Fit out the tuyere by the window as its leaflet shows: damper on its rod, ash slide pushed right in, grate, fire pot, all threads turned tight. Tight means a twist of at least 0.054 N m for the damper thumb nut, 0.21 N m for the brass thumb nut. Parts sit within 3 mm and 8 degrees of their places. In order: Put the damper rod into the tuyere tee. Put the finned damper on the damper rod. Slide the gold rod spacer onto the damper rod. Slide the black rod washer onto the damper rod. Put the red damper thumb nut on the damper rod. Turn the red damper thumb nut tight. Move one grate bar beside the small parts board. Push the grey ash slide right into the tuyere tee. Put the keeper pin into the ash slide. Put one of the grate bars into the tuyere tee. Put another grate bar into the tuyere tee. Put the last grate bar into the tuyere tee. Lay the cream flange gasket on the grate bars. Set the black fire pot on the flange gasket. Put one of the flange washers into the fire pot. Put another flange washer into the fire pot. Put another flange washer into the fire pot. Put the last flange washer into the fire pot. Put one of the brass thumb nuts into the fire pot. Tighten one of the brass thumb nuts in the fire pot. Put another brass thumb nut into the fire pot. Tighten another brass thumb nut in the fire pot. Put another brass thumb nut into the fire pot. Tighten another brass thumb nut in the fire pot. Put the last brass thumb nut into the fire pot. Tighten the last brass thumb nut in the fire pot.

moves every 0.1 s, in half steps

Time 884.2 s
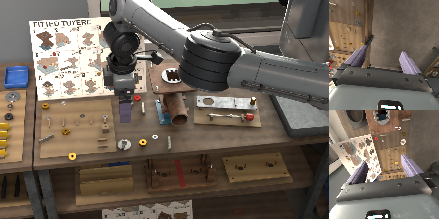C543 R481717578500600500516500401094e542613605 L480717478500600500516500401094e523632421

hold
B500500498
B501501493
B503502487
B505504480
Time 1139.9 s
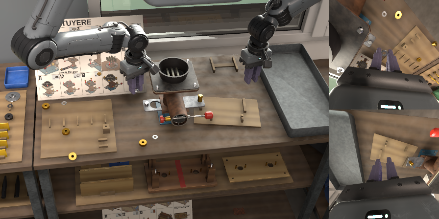C543 R584772574500600500409500460018e654661582 L484778563500600500420500441019e420694508

L567436494500486500500
L562446496500488500500
L554458496500488500500
L534486496500492500500
L514510499
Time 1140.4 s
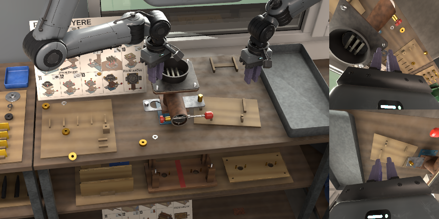C543 R584772574500600500409500459018e654661582 L501763561500600500428500431019e425698514

L504512500
hold
hold
L500500500
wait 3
L504510498498498498500
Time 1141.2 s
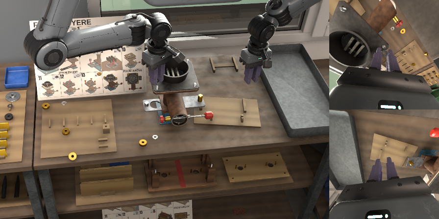C543 R584772574500600500409500459018e654661582 L501765561500600500428500431019e425698514

L508520495494498496500
L506520494494500496500
L502516498
L498510502
L500506502
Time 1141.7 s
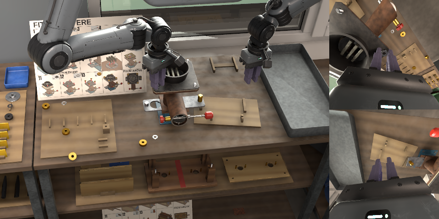C543 R584772574500600500409500460018e654661582 L502769561502600497428500430019e429699511

L502504498
L502504498
L500504500
L500506500
L500510500
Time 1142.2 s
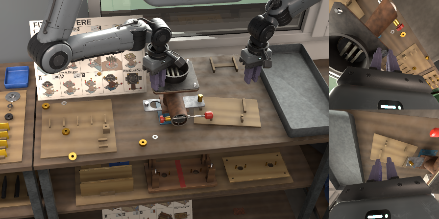C543 R584772574500600500409500459018e654661582 L503770560503600497428500430019e429699512

L498514500
hold
hold
hold
L500496500
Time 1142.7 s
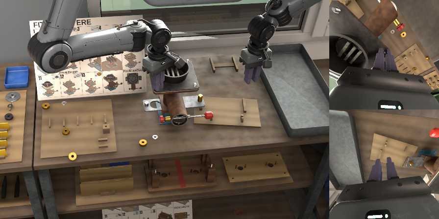C543 R584772574500600500409500459018e654661582 L502772561502600497428500430009e429699512

L500488500
L498476500502500500500
L496466502504500502500
L494456504504502504500
L492452505504502504500
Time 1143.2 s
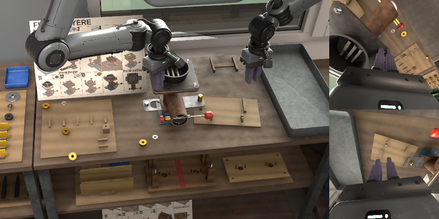C543 R585771574500600500409500460018e654661582 L502770561502600499428501430008e426699514

L492460505
hold
hold
hold
hold
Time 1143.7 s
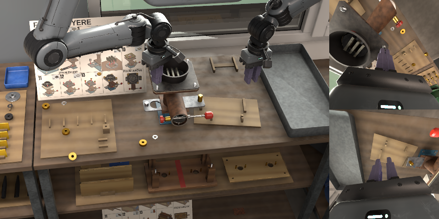C543 R584772574500600500409500459018e653661582 L501765561500600500428500431001e426698514

hold
hold
L496494500502502500500
L490494495502506496500
L475518486505514490500
L459548477507522484500e421462519
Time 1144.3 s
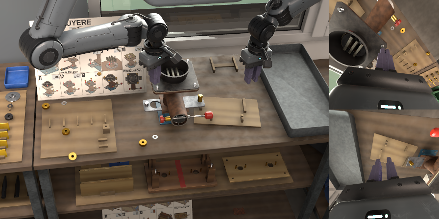C543 R585772574500600500409500459018e654661582 L499766560504600502424504435001e421696513

L446560474509526483500e401450542
L442562472509528481500e410444532
L446566468509528481500e431448516
L448566471511528481500
L455570477511528479500
